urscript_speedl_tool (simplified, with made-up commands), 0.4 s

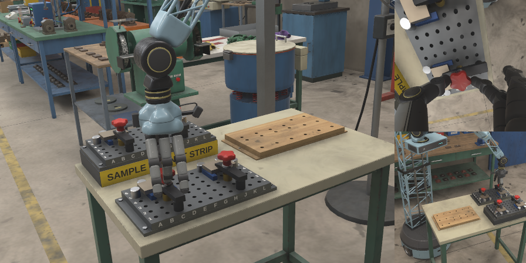R -107 466 989, 0 100 -1, 20 -1 -98, 40, tips 0 -32 175, 30 99 175, 0 32 178, -30 99 175. Camera 570, -2 35 94, 100 6 0

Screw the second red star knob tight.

speedl(in_tool([-0.001, 0.000, 0.001, 0.00, 0.00, 1.90]), a=5)
rq_move(212)
set_thumb([0.000, 0.000, 0.000])
set_index([0.000, 0.000, 0.000])
set_middle([0.000, 0.000, 0.000])
set_ring([0.000, 0.000, 0.000])
